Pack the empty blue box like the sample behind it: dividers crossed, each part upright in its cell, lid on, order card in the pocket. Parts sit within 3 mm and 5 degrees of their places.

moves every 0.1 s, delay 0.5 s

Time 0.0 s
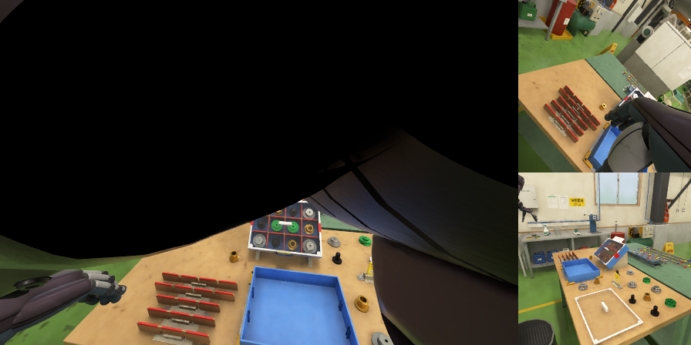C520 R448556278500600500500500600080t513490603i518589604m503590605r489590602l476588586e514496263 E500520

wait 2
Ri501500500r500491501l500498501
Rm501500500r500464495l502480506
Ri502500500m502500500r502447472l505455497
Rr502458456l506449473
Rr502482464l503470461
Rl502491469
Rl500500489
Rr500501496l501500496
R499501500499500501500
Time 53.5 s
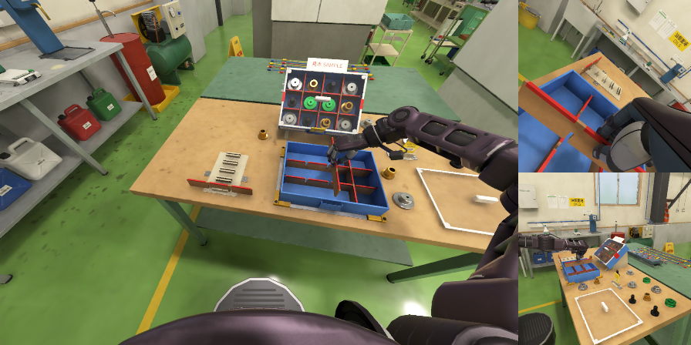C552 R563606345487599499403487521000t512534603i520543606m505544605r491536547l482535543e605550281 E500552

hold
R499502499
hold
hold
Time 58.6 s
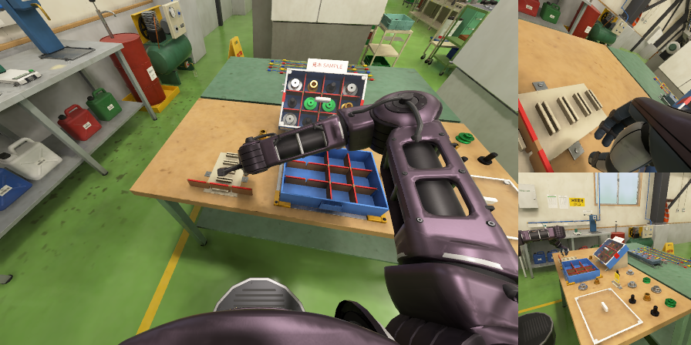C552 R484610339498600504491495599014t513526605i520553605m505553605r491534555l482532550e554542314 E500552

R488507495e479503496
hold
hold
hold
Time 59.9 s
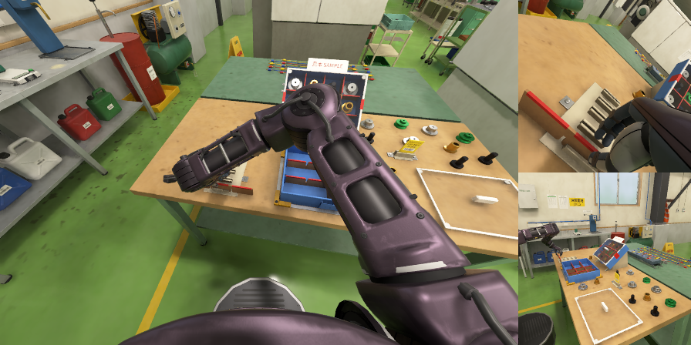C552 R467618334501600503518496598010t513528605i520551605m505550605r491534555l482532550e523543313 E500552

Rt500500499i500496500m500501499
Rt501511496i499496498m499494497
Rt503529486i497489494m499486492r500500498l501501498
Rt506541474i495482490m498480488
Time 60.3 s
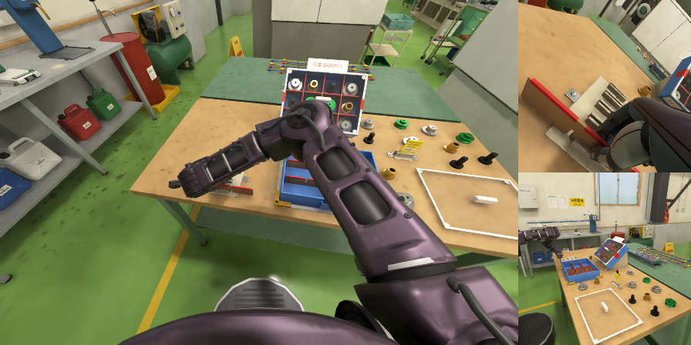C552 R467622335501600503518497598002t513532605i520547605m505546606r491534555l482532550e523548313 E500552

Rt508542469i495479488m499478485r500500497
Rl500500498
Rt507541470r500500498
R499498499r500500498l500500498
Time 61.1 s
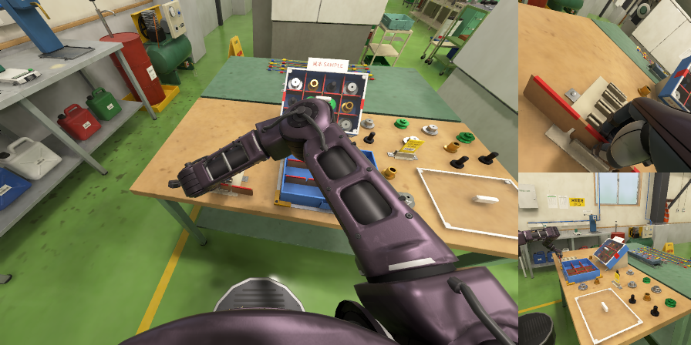C552 R467621334501600503518497598000t513536604i520546605m505545605r492534552l482533547e523547313 E500552

R526460504500485500500
R532472505500481500500r500501499l500501499
R535485506500480500500
R536493506500479500500
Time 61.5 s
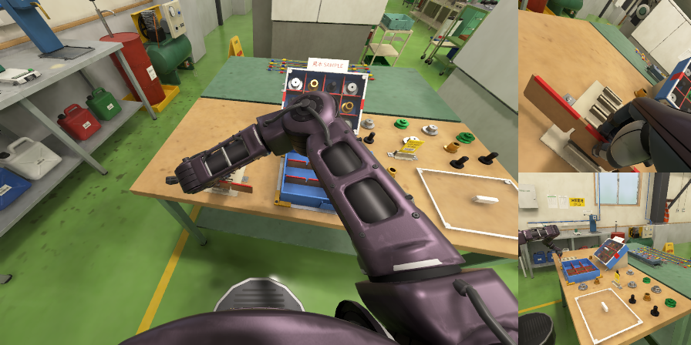C552 R468614335501600503516496599000t513535604i520546605m505545605r492534550l482534545e526541313 E500552

R536497506500479500500e554495492
R536498506500479500500r500501499e553495488
R536498506499479500500e550495485
R536498507499479500500e548496482
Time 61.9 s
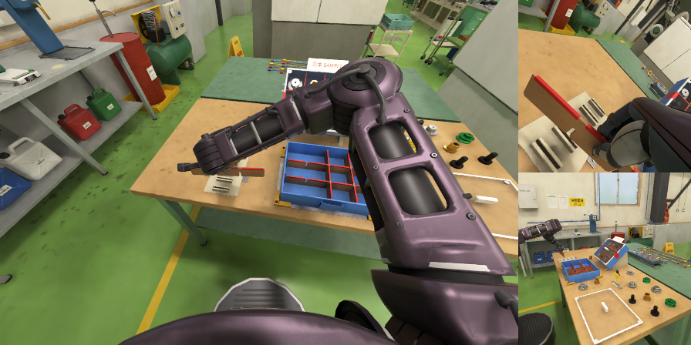C552 R480601337500600504493496600000t513535604i520546605m505545605r492534548l482535543e544532313 E500552

R536497507500479500500e544496480
R535498506500479500500e538494479
R535498506500479499500e534494479
R535497506500479499500e533499479
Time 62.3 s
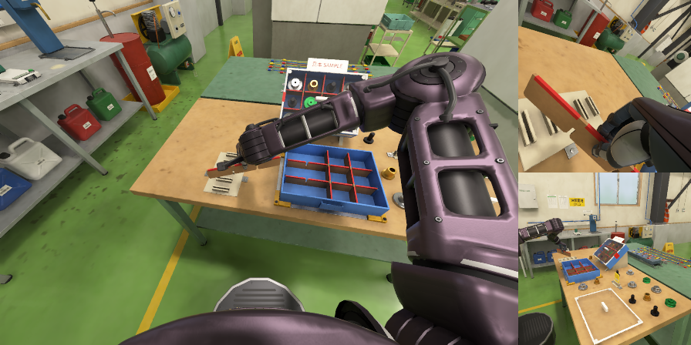C552 R494600339499600503465496594000t513535604i520546605m505545605r492535547l482535543e565530309 E500552

R535497506500479500500e531505480
R535497507500479500500e530514481
R536498507501478500500e529523482
R535498506500478499500
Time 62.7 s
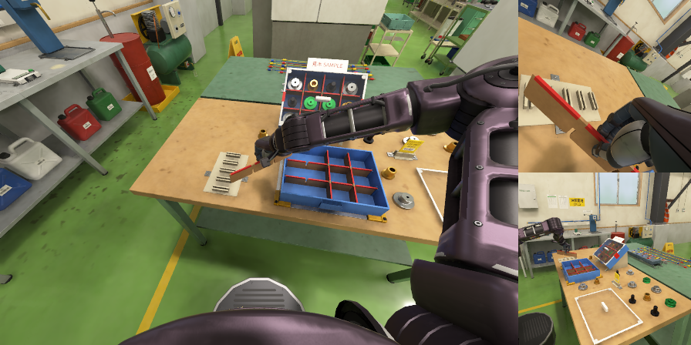C552 R508599342498600502440497580000t513535604i520546605m505545605r492535547l482535543e581528301 E500552

R535498506500478499500t506540471i495478487m497477485r500501499
R535499506500478500500
R535502506500478500500
R532506505500479500500
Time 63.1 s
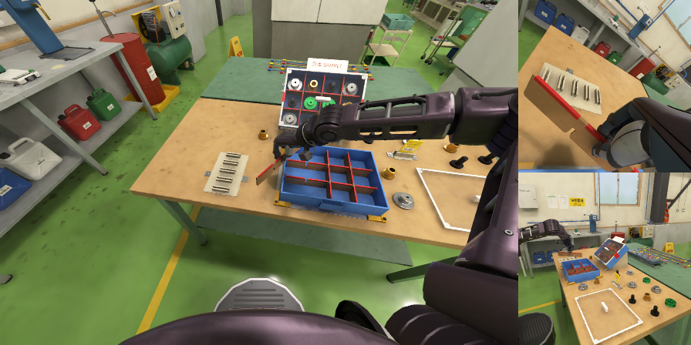C552 R523598345497600502420496560000t513535604i520546605m505545605r492535547l482535543e593532293 E500552

R524512504501484500500
R515516502501490500500
R507512501500495499500
R502504500500498499500
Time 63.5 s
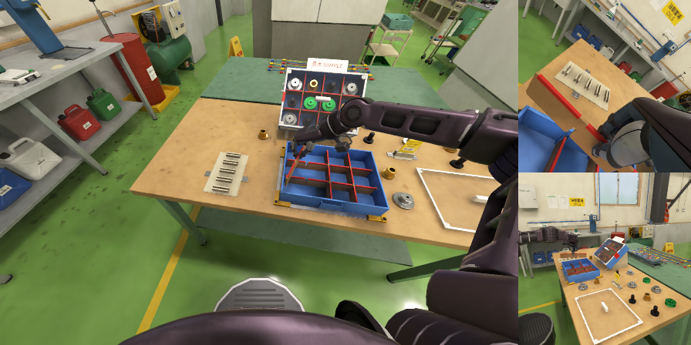C552 R537598348497600501406497534000t513535604i519546605m506545605r492536547l482535543e599542289 E500552

R499500499
hold
hold
R499501499501498501500
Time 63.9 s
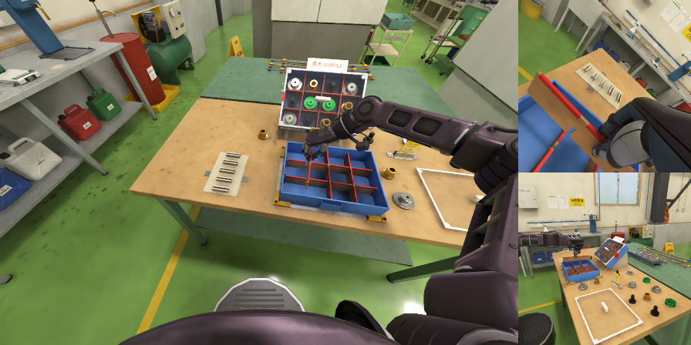C552 R545604349496600500402496518000t513535604i519546605m506545605r492536547l482535543e599548289 E500552

R498503499502496502500
R498505498503495502500
R499504498503495501500
R499502499502496501500
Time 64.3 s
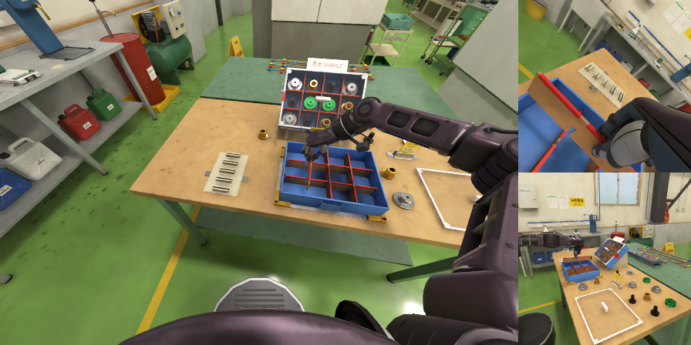C552 R545604349496600501402496518000t513535604i519546605m506545605r492536547l482535543e599548289 E500552

R499501499
R499503499
R499506499e499500502
R499510499
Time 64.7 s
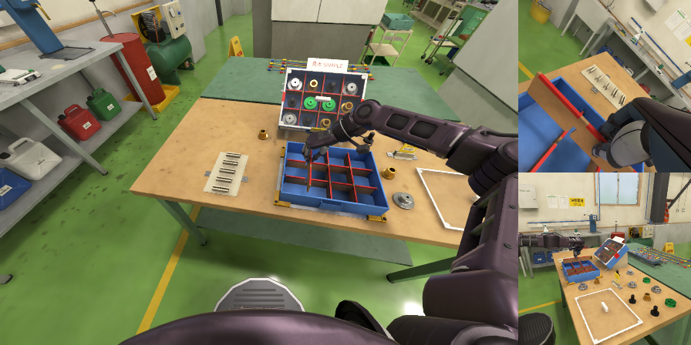C552 R544605349494600504401494511000t513535604i519546605m506545605r492536547l482535543e599550289 E500552

R499512499t505540471m497478484
R499514499
R499512499
R499507500
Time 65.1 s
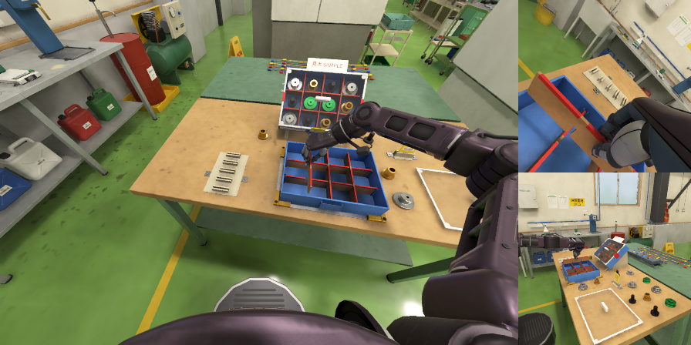C552 R544608349493600504401493510000t513535604i519546605m506545605r492536547l482535543e598550290 E500552

hold
R499500499
hold
hold
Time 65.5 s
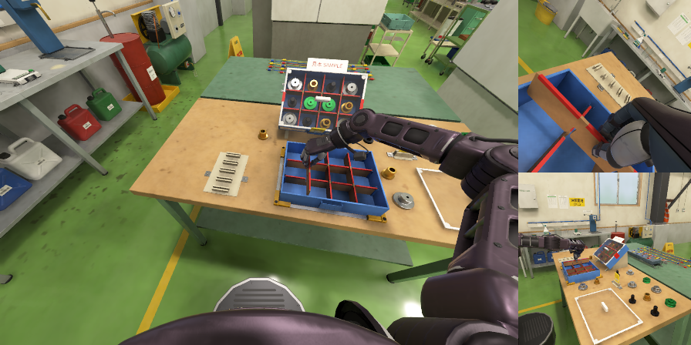C552 R544613349493600504401493510000t513535604i519546605m506545605r492536547l482535543e598552290 E500552

hold
R499506500
R499513500499501500500
R499518500
R499517499t503532481i497483491m498482488
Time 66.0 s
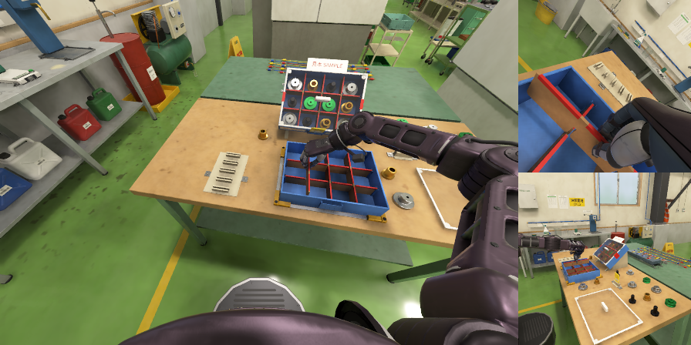C552 R544613349493600504401493510000t513535604i519546605m506545605r492536547l482535543e598553290 E500552

R499513499t500512496i499494498m499493497
R499508499t500499500i500501500m500501500
R499504499t500497500i500503500m500503500
Rt500496500i500505500m500505500
Rt500493500i500508500m500507500r500499503l500498502
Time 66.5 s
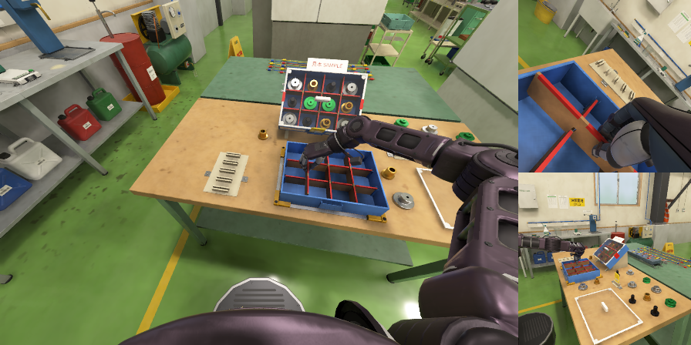C552 R544619349493600503401493511000t513535604i519546605m505545605r492536547l482535543e597556291 E500552

Ri501504500l500499502
Ri501501500m500503500r500498506l500499503
R499493499t500499500r500499503
R499482499l501498503e503487498
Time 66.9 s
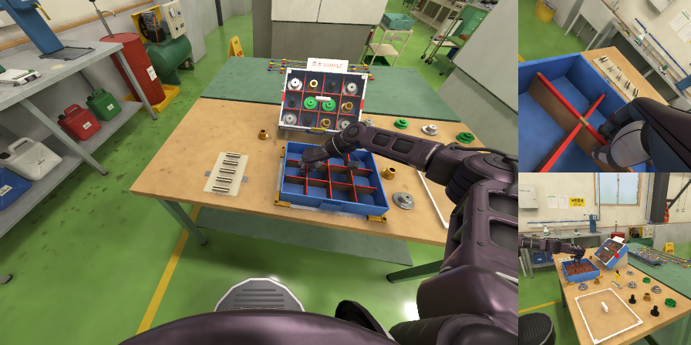C552 R544622349493600503401493511003t513532605i519548605m505547605r492536547l482535543e596558291 E500552

R499474499r500500502l501498503
R499471499
R499477499
Rr500500502
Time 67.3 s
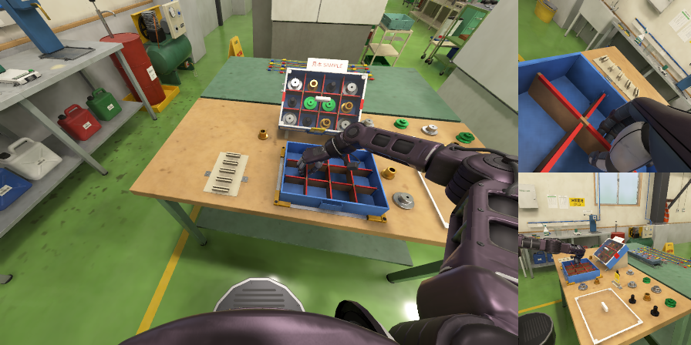C552 R544621349493600503401493511015t513526605i520553605m505553606r492534551l482534546e597557291 E500552

Rl500501501
hold
hold
R499499499 B503497500
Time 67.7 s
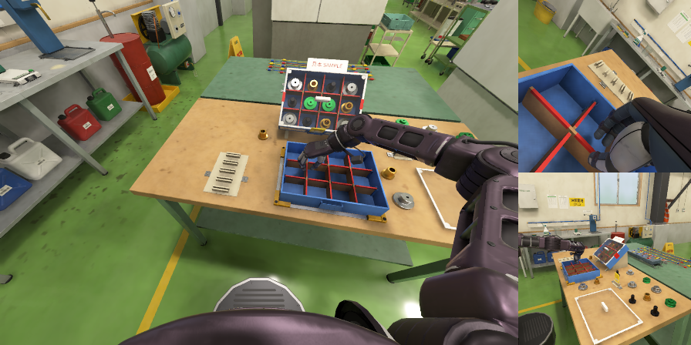C552 R544611349493600503401493511014t513526605i520553605m505553606r492534554l482532549e598552290 E500552

B511488499
B521477497
R503502503500500500500 B526472496
B524475497
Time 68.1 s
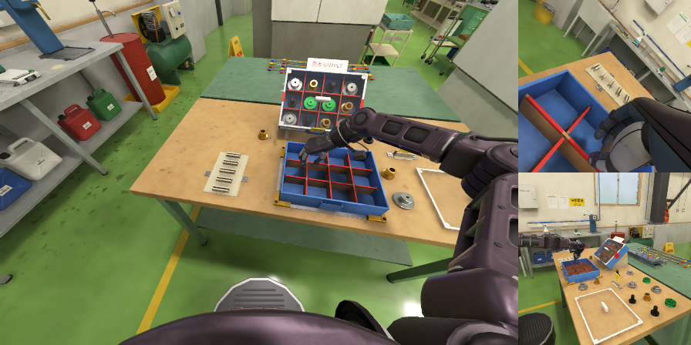C552 R544610349493600503401493511014t513526605i520553605m505553606r492534555l482533550e598551290 E500552

R499500500 B514485498
hold
hold
hold
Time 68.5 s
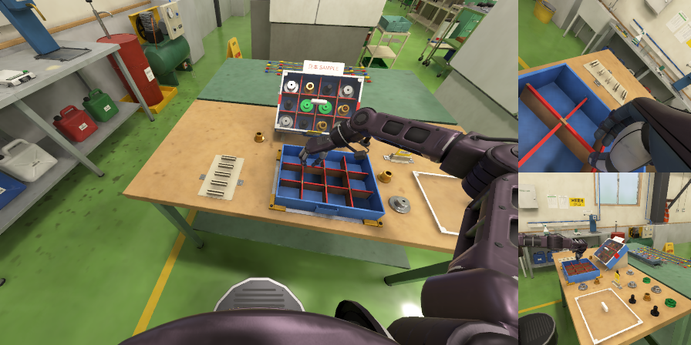C552 R545610349493600503401493511014t513526605i520553605m505553606r492534555l482533550e598551290 E500552

hold
hold
hold
hold
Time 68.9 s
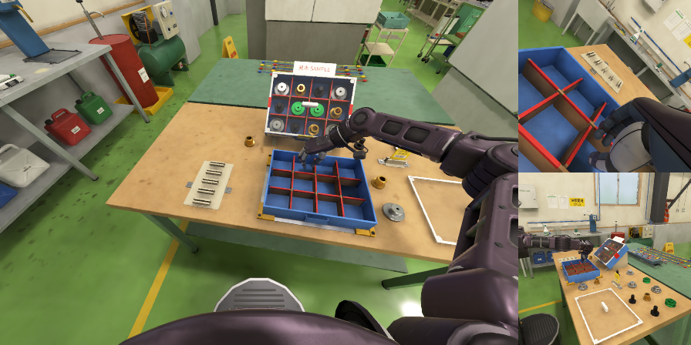C552 R544610348494600504401493511014t513526605i520553605m505553606r492534555l482533550e598551290 E500552

R498498499
R494494503500503500500
R488490509500506500500t500494500i500506500m500505500
R478490518501512500500t500487500i500513500m500513500
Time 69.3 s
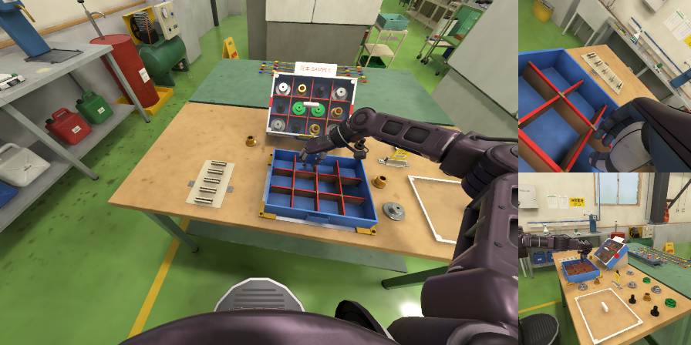C552 R544610349493600503401493511014t513526605i520553605m505553606r492534555l482533550e598551290 E500552

R469493526501516500500
R464497530502519501500
R463499531502519501500e474491521
R463500531502520501500e471488521
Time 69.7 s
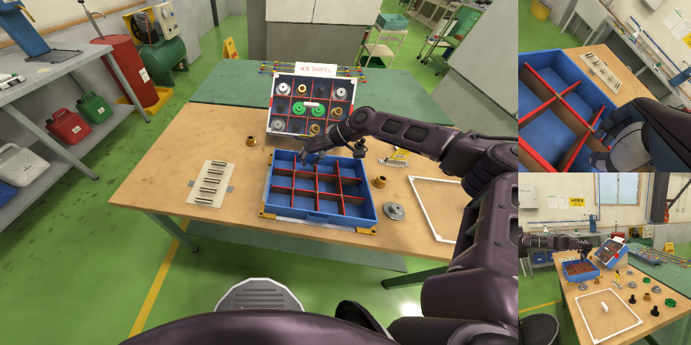C552 R542609350494600503401493515017t513525605i520554605m505554605r492534555l482533550e597550291 E500552

R464499531502520500500e466485522
R463500531502520500500e461485522
R463500531502520501500e457485521
R462500531502520501500
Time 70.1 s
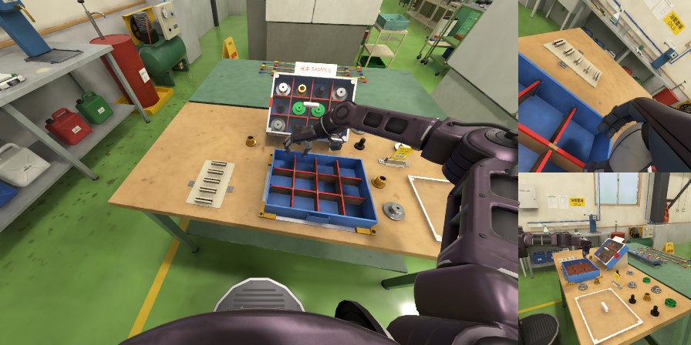C552 R530607362494600506408492537040t513513605i520565605m505566606r492534555l482533550e589548299 E500552

R463499531502520501500
R462500531502520500500e448499514
R463501531502520500500e449511512
R465506530501519500500e450523508
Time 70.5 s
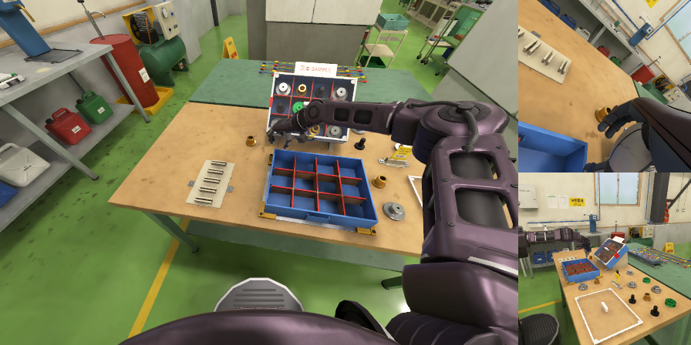C552 R516607374496599509421491560040t513513605i520566605m505566606r492534555l482533550e574542308 E500552

R469511527501517500500e451529506
R478516518501512500500
R487518510502507500500e476525499
R495513504e490517498
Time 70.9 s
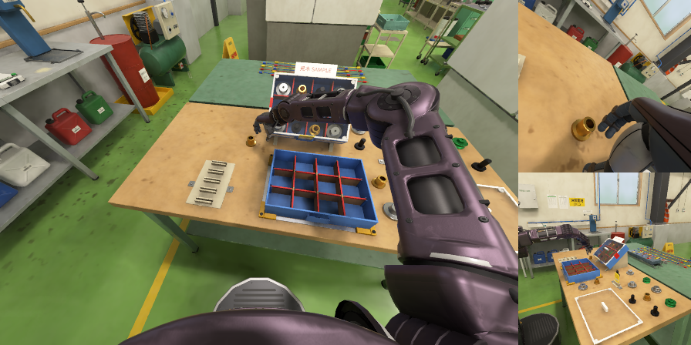C552 R502608387498599512440489579040t513513605i520566605m505566606r492534555l482533550e554542314 E500552

R499505501501502500500e497508499
R500500499500501500500
hold
hold
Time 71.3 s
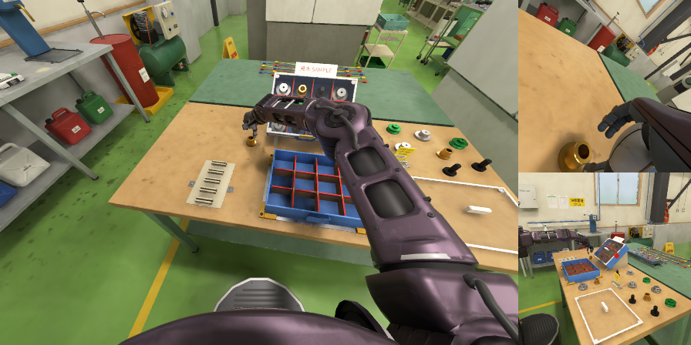C552 R493613395499599513454488588040t513513605i520566605m505566606r492534555l482533550e539552315 E500552

R499507500
R499515501t500506500i500495500m500494500
R498520500
R499517499t500506500i500495500m500494500
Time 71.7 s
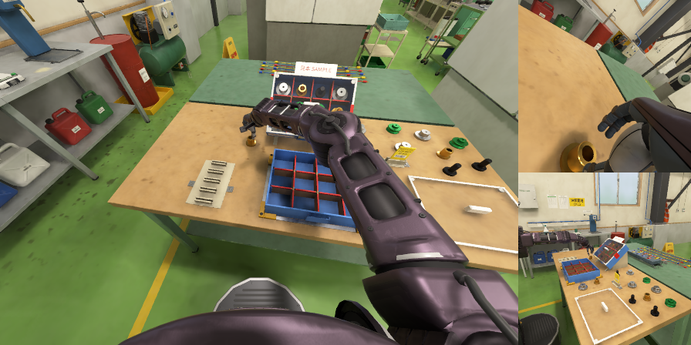C552 R492614395499599513455488589040t513513605i520566605m505566606r492534555l482533550e538554315 E500552

R500511499t500505500i500495500m500494500
Rt499500500i500495500m500499500
R499500499i500495500
Rt500508498i499498499m500496498
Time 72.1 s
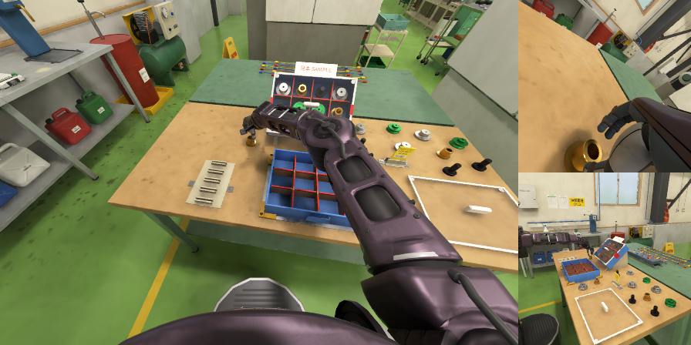C552 R492620396499599513455488589031t513518605i520561605m505561606r492534555l482533550e536559314 E500552

Rt502516496i499497499m500492497r500500498l500500498
Ri499497499
Ri499496499r500500497l501500498
Rt501513497i499495499l501500498
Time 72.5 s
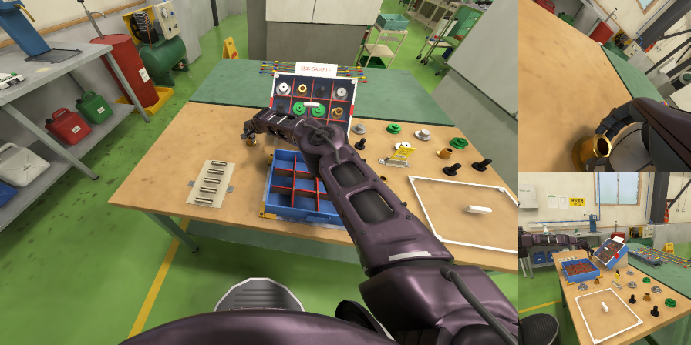C552 R492622396499599513455488589028t512518605i520558606m505560606r492534555l482533550e535561314 E500552

Rr500500498
Rt500513497r500500498l500500498
hold
R500498498r500500498l500500498
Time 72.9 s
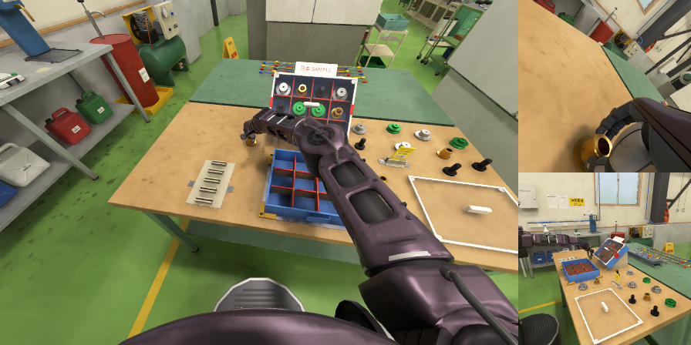C552 R492622396499599513455488589025t513520604i520558605m505559605r492534553l483533548e535561314 E500552

hold
Rr499500498l500501498
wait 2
R499487499r500501499l500501499
R500475498
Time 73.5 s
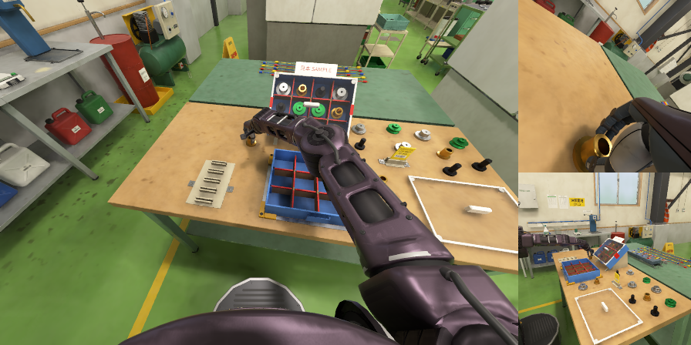C552 R492622395499599513455488589025t513520604i520558605m505559605r492534550l482533545e535561314 E500552

R504459493500499500500
R510452485500498500500
R519458473500497500500t500515496i499494498m500492497r500501499
R528472461500495500500t500517495i499493498m500491497
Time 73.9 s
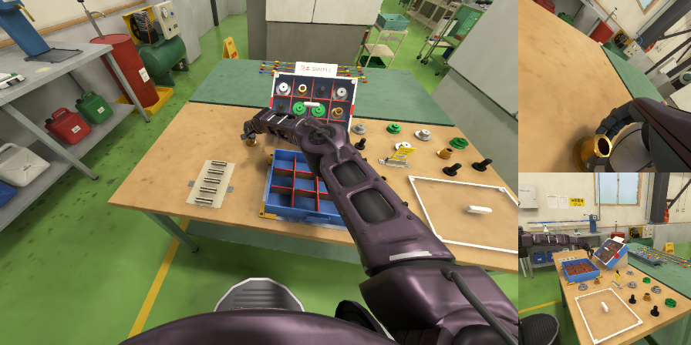C552 R492620395499599513455488589025t513520604i520558605m505559605r491534548l482534543e536560314 E500552

R535487453500494500500t501518495m500490497r500501499
R539496452499494500500
R543501455499494500500
R547502460499494500500m499490497
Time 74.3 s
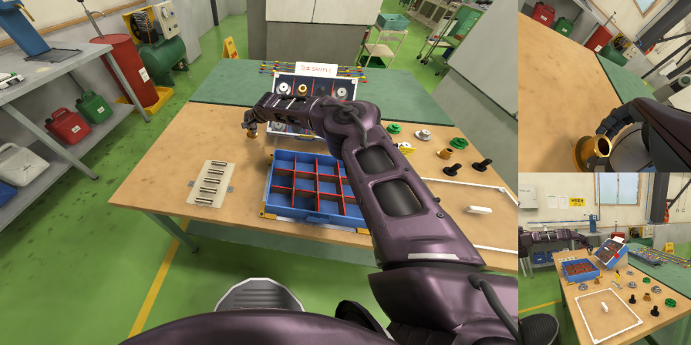C552 R496605391499599514453488588025t513520604i520558605m505559605r492535547l482535543e548545314 E500552

R550502465499493500500
R552502468499493500500e551504467
R553502472499494500500e548507464
R552501475500494500500e543510463
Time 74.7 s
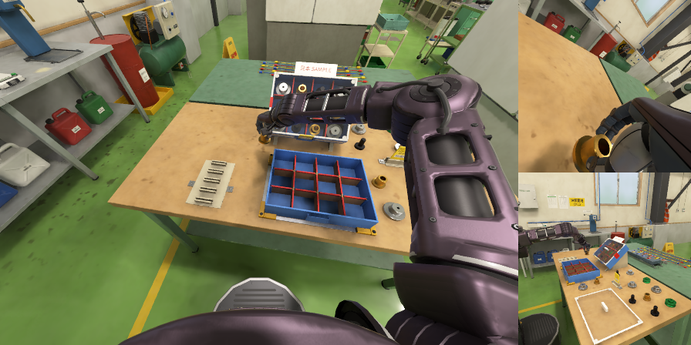C552 R511602373498599514447487584025t513521604i520557605m506559605r492536547l482535543e572536308 E500552

R542501481500495499500e532509469
R529500486e521505477
R515500493499498500500e510501488
R505500497
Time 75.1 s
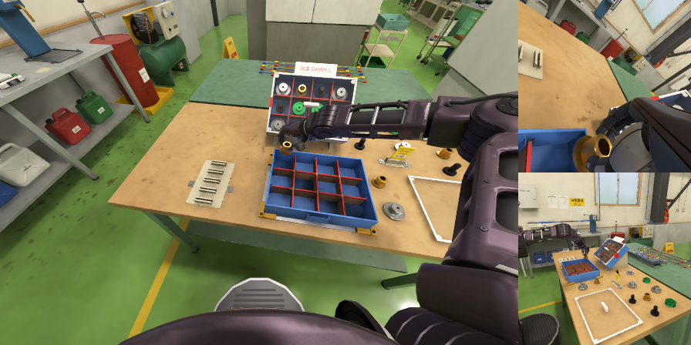C552 R531603361496599513440487579025t513521604i520557605m505559606r492536547l482535543e592537295 E500552

hold
R499499499
hold
R499504499
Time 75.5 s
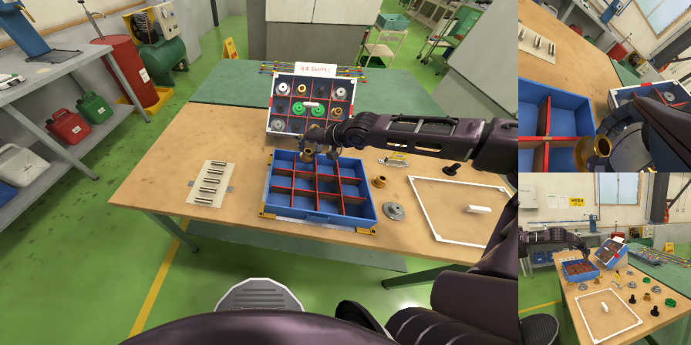C552 R544603356496599513436487575025t513521604i520557605m505559606r492536547l482535543e601539285 E500552

R498513499
R497524499
R498532499
R499531499
R499523499
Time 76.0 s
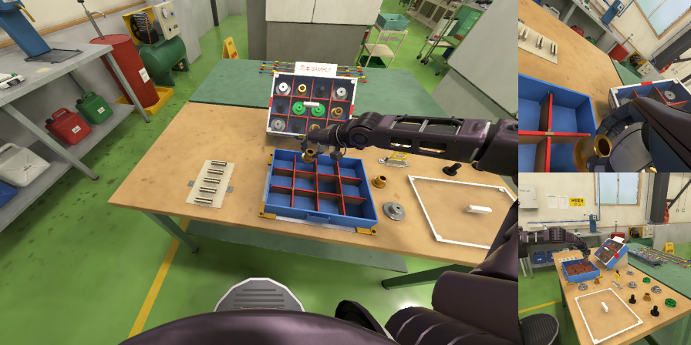C552 R544604356496599512435488575025t513521604i520557605m505559606r492536547l482535543e601539285 E500552

R498515499t500509498i500496499m500495498
R498510499t499500500i500499500m500499500
R499507499t500498500i500502500m500502500
Rt500496500i500505500m500504500
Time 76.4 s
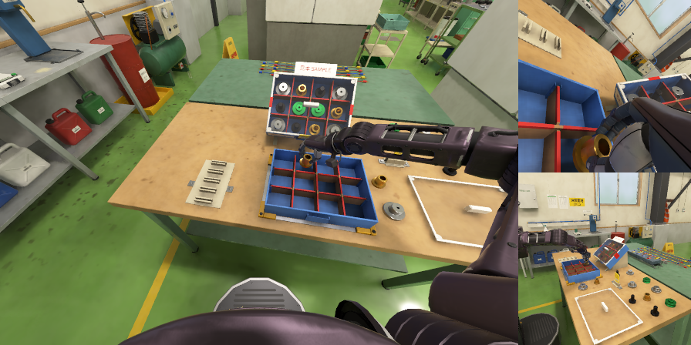C552 R544614355496599512435488575025t513521604i520557605m505559606r492536547l482535543e600545288 E500552

hold
Ri500502500
Ri500501500r500498502l501498502
Rr500499505l500499504
